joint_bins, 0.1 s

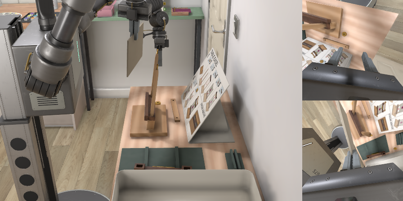R joints 153 12 -107 107 -56 60 -54, 361 -47 419, -7 8 -99, 94 -32 -9, 4. L joints 123 51 -125 112 -56 26 -30, 480 295 166, -2 -34 -94, 6 94 -34, 60. Torso joints 656. Base. Camera 349 -1348 840, 4 88 -47, 100 -7 -3

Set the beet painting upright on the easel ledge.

119 120 124 128 134 119 122 0 128 128 128 128 128 128 128 138 128 128 128 128
